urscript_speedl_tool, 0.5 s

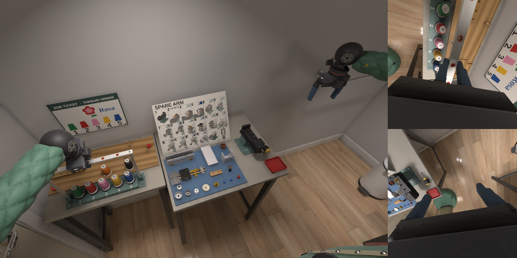R 614 532 715, 0 100 0, 99 0 13, 110. L -431 631 410, -10 95 30, -30 -31 90, 21. Base. Camera 1722, 0 73 69, 100 0 0

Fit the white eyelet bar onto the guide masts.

speedl(in_tool([0.002, 0.000, 0.001, 0.00, 0.00, 0.00]), a=5) # right
rq_move(0) # right
speedl(in_tool([-0.001, -0.003, 0.002, 0.00, 0.00, 0.00]), a=5) # left
rq_move(255) # left
set_base([0.000, 0.000, 0.000])
